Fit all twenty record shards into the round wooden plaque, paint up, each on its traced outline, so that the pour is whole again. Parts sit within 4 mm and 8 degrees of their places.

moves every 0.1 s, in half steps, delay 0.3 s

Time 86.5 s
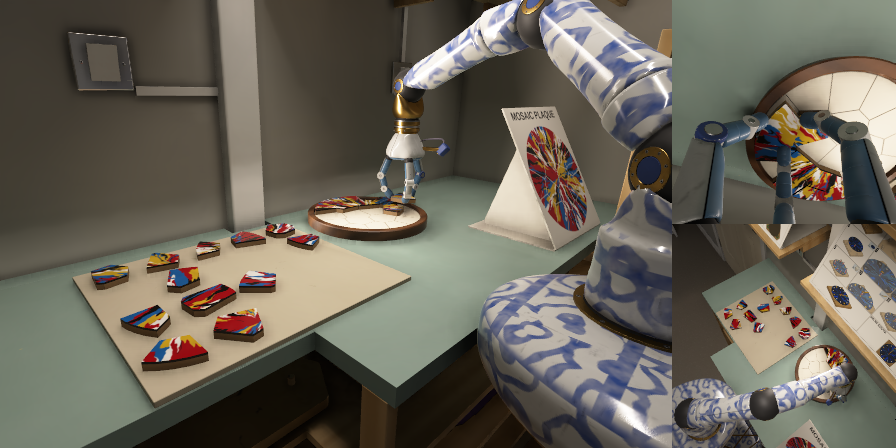C519 R541561484500600500418500442043t500471646i525515646m474515646e584472419

R498506499
R497500498
hold
hold
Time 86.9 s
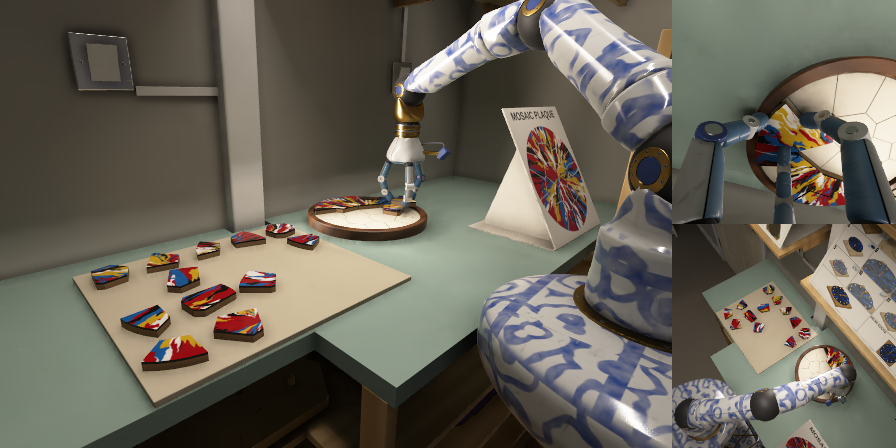C519 R541563484500600501418501443043t500471646i525515646m474515646e584472419

R500500500
hold
R500500500t500504499i496497499m505497498
Rt500501500i499499500m502499500
Rt500499500i501500500m499500500
Rt500499500i501501500m499501500
Rt500498500i501501500m498501500
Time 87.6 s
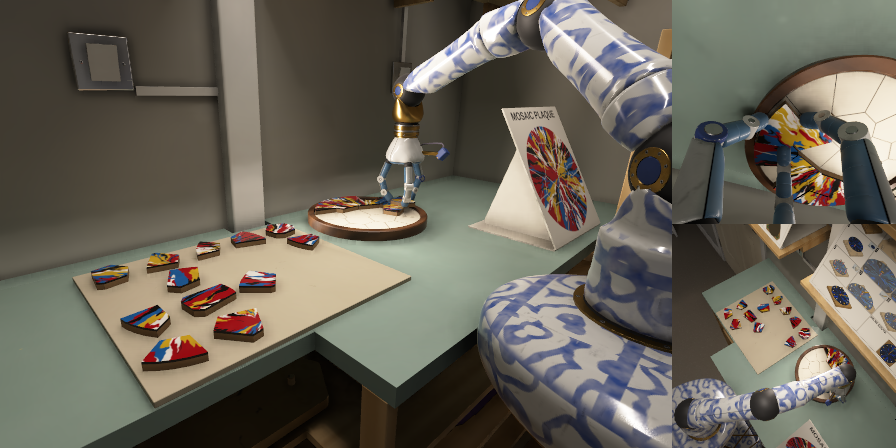C519 R541563484500600501418501443043t500471646i526514646m474515646e584472419

Rt500498500i502502500m498501500
Rt500496500i503502500m497502500
hold
hold
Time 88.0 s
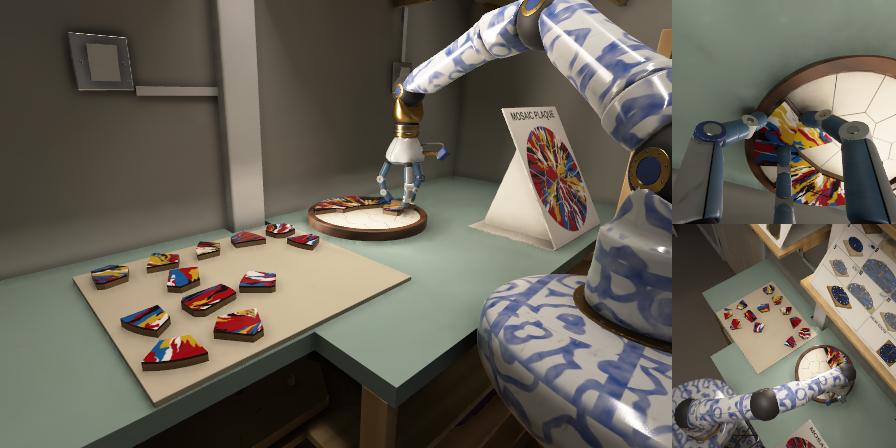C519 R541563484500600501418501443047t500469647i527515647m473516647e584472419

hold
R500498500
R500484500
R500472500
R501480498
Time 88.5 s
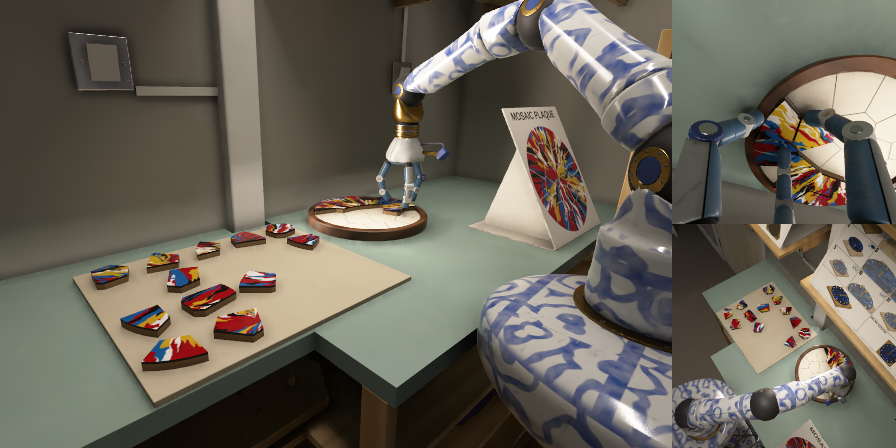C519 R541563484500600501418501443053t500465647i530517647m470518647e584472419

hold
hold
R485488481499510502500
R466478459499522502500
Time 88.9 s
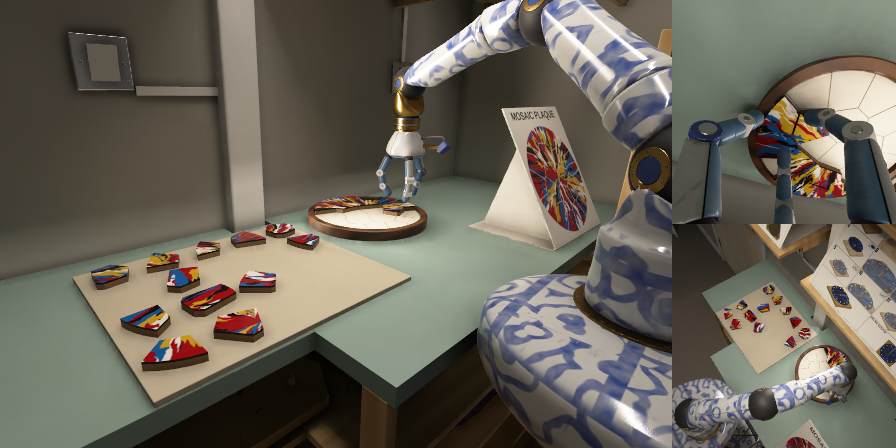C519 R541559484500600501418501443053t500465647i530517647m470518647e584471418

R450478434500532500500
R437484417498542499500
R429490408498548499500
R424496405499550502500
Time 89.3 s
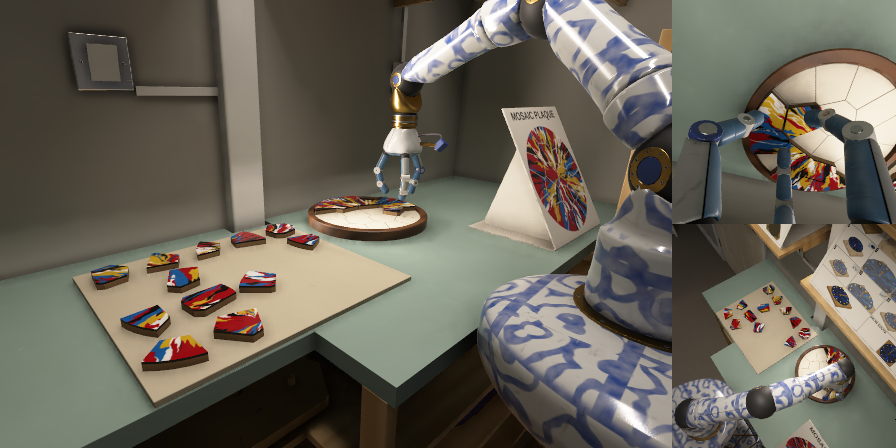C519 R536556478500600501412500453053t500465647i530517647m470518647e581465413

R422500401499550502500
R424500402499550502500
R422500401499550502500
R424498402497550500500
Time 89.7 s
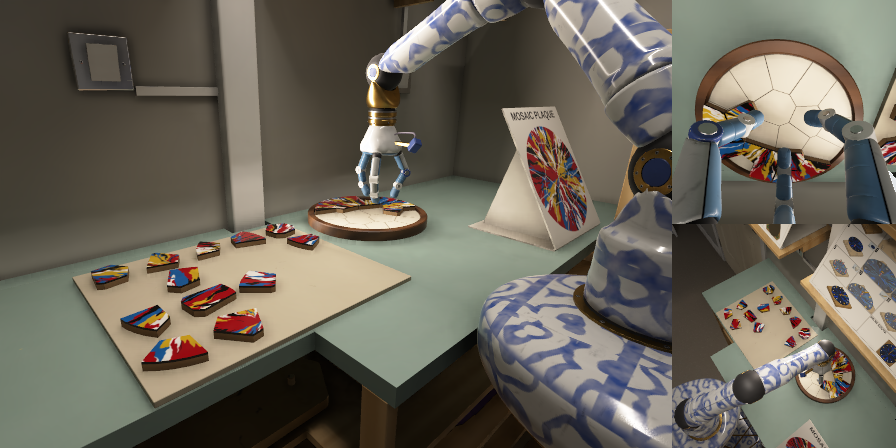C519 R520554457500600501401500488053t500465647i530517647m470518647e572457403

R424498402499550502500
R422500401499552502500
R424500402499552502500
R424500402499550502500
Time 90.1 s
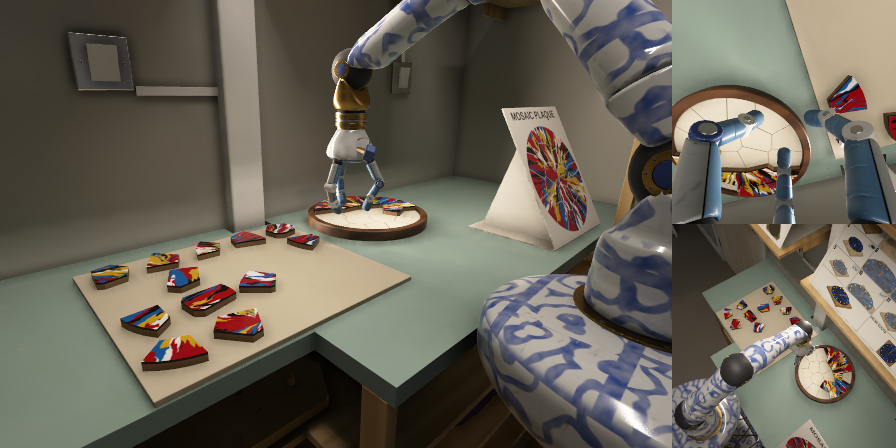C519 R503554435500600501404500526053t500465647i530517647m470518647e562453393

R424498402500550500500
R422500401500550500500e452512464
R423500404499550502500
R424500402499550502500
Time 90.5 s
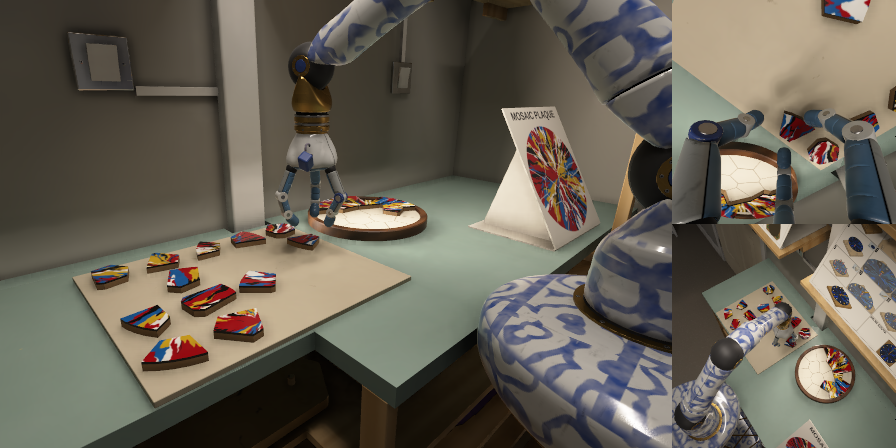C519 R486554413500600501421499561053t500465647i530517647m470518647e551454383

R424498402499550502500
R424500402499552502500
R424502405500552503500
R423504404500550503500
